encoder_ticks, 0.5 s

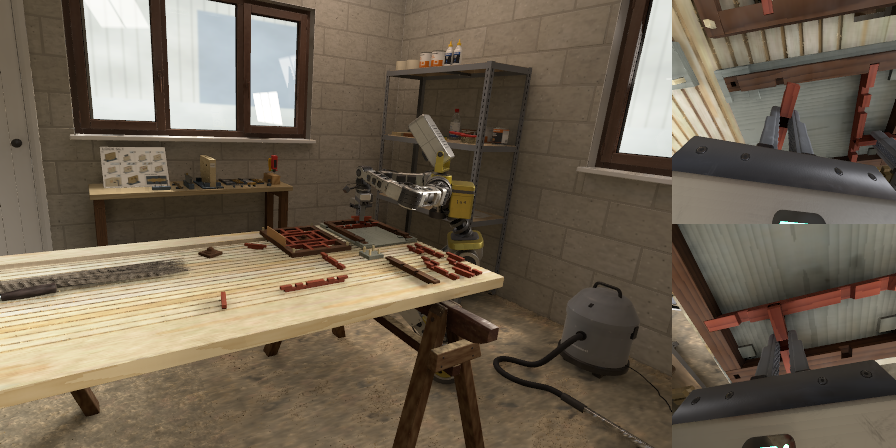R joints 88 -2 -86 76 -93 93 -56, 423 88 786, 0 0 -100, 71 70 0, 13. L joints 101 72 -86 114 -81 101 66, 380 321 860, 0 0 -100, 39 -92 0, 13. Torso joints 233. Base. Camera 80 2165 1312, 21 -94 -25, -97 -23 6
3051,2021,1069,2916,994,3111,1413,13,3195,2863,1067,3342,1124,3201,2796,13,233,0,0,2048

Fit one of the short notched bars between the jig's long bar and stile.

3040,2021,1057,2920,981,3099,1415,0,3195,2863,1067,3341,1124,3202,2796,0,233,0,0,2048
